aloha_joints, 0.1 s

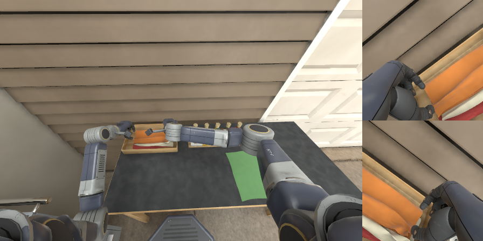R joints 10 68 -94 81 22 -64 82, 569 65 110, 18 11 -98, 98 10 19, 20, tips 15 22 124, 16 71 125, 6 43 74, -10 40 66, -21 39 60. L joints 44 24 -34 95 28 -68 -10, 562 265 108, 17 -11 -98, -98 11 -19, 20, tips 15 -22 124, 15 -71 125, 7 -43 74, -10 -40 66, -22 -39 60. Torso joints 609. Base. Camera 115 -2 671, 70 -3 -72, -4 -100 0
[0.762, 0.418, -0.596, 1.658, 0.495, -1.192, -0.180, 0.21, 0.015, -0.022, 0.124, 0.015, -0.071, 0.125, 0.007, -0.043, 0.074, -0.010, -0.040, 0.066, -0.022, -0.039, 0.060, 0.171, 1.188, -1.636, 1.416, 0.379, -1.125, 1.440, 0.21, 0.015, 0.022, 0.124, 0.016, 0.071, 0.125, 0.006, 0.043, 0.074, -0.010, 0.040, 0.066, -0.021, 0.039, 0.060, 0.609, 0.000, 0.000, 0.000]

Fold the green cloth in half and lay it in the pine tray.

[0.765, 0.389, -0.600, 1.702, 0.475, -1.214, -0.169, 0.24, 0.015, -0.020, 0.124, 0.015, -0.073, 0.125, 0.007, -0.043, 0.074, -0.010, -0.040, 0.066, -0.021, -0.039, 0.060, 0.203, 1.179, -1.644, 1.470, 0.371, -1.149, 1.445, 0.24, 0.015, 0.020, 0.124, 0.015, 0.073, 0.125, 0.006, 0.043, 0.074, -0.010, 0.040, 0.066, -0.021, 0.039, 0.060, 0.609, 0.000, 0.000, 0.000]
